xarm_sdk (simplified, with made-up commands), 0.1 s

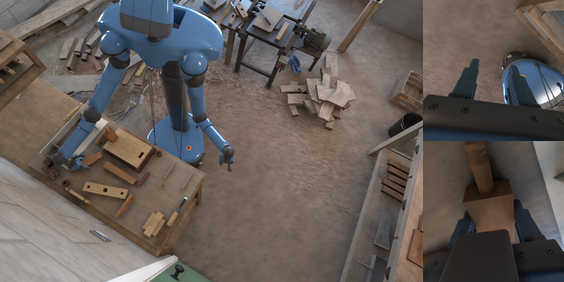R 593 -409 830, -20 16 -97, -62 -79 0, 60. L 320 501 796, 1 0 -100, 24 -97 0, 45. Base. Camera 883 463 2443, -39 -5 -92, -25 97 5
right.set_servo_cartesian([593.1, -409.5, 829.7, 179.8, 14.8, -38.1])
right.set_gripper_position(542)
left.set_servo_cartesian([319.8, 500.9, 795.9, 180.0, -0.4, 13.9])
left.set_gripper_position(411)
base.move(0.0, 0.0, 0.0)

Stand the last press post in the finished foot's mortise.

right.set_servo_cartesian([593.4, -409.6, 843.8, 179.8, 14.8, -38.1])
right.set_gripper_position(454)
left.set_servo_cartesian([319.7, 500.9, 795.9, 180.0, -0.5, 13.9])
base.move(0.1, 0.1, 0.0)
